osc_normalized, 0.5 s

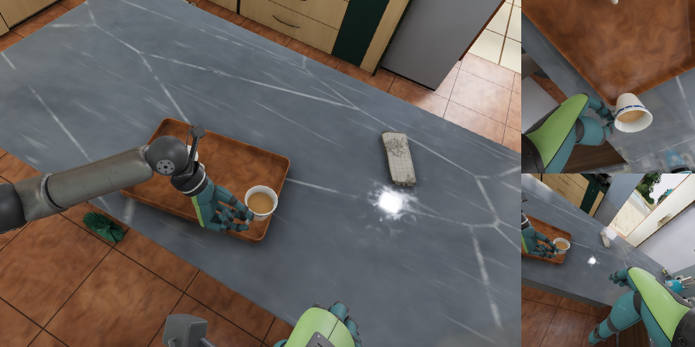R 495 -142 328, 0 0 -100, 98 21 0, 96, tips 15 -12 123, 21 106 124, 4 106 125, -13 107 122, -28 104 102. L 619 106 119, 61 -76 -22, 24 -9 97, 8, tips 17 -49 121, 22 -63 126, 5 -81 125, -9 -33 67, -19 -34 62. Camera 392 -123 791, 39 38 -84, 81 -58 11

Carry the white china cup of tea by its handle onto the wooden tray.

[0.000, 0.000, 0.000, 0.000, 0.000, 0.000, -1.00, 0.000, 0.000, 0.000, 0.000, 0.000, 0.000, 0.000, 0.000, 0.000, 0.000, 0.000, 0.000, 0.000, 0.000, 0.000, 0.096, 0.357, -0.193, 0.004, 0.007, 0.261, 1.00, 0.000, 0.000, 0.000, 0.000, 0.000, 0.000, 0.000, 0.000, 0.000, 0.000, 0.000, 0.000, 0.000, 0.000, 0.000]
